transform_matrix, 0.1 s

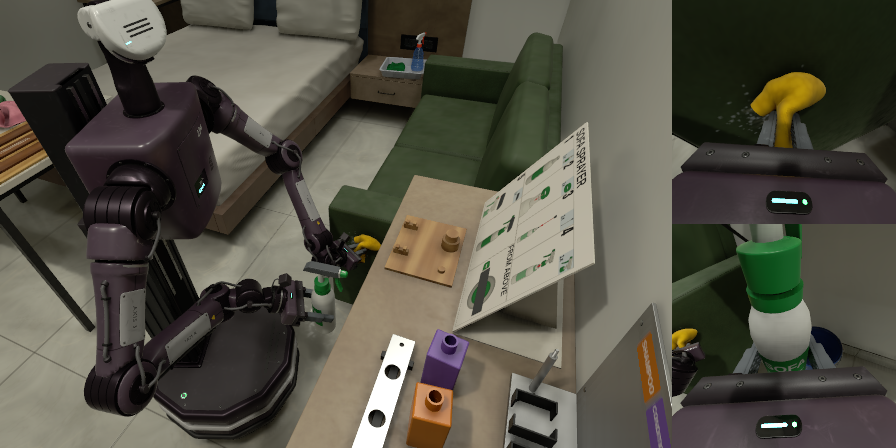R 408 -122 658, 89 15 -42, 16 -99 0, 59. L 500 271 470, 58 70 -42, 69 -70 -20, 19. Base. Camera 486 -742 1522, -5 74 -67, 100 4 -4
right matrix: 0.417 0.161 0.894 0.408 0.069 -0.987 0.145 -0.122 0.906 0.001 -0.423 0.658; gripper: 0.059
left matrix: 0.435 0.687 0.582 0.500 0.172 -0.698 0.696 0.271 0.884 -0.203 -0.422 0.470; gripper: 0.019
base: 0.000 0.000 0.000

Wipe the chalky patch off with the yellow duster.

right matrix: 0.416 0.161 0.895 0.407 0.070 -0.987 0.145 -0.122 0.907 0.002 -0.422 0.659; gripper: 0.049
left matrix: 0.427 0.694 0.580 0.484 0.170 -0.691 0.702 0.282 0.888 -0.201 -0.413 0.497; gripper: 0.012
